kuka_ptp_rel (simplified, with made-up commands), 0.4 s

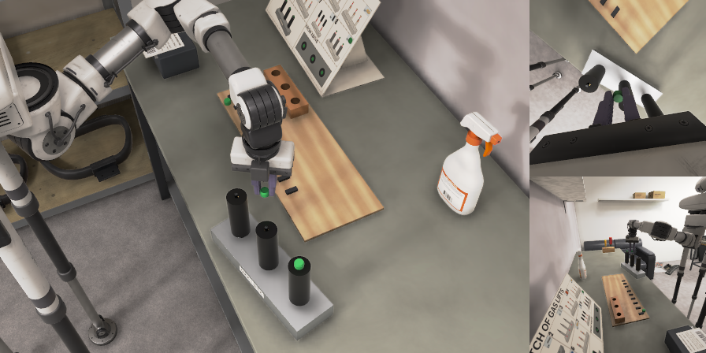R joints -24 105 82 114 73 92 -148, 596 -251 236, 0 1 -100, 84 -55 -1, 17. Torso joints 658. Base. Camera 318 -953 1209, 23 58 -78, 91 -42 -4

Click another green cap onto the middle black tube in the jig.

PTP_REL {A1 7.49, A2 0.92, A3 1.69, A4 -2.71, A5 -0.19, A6 -0.86, A7 -3.31}
GRIP(0.4)
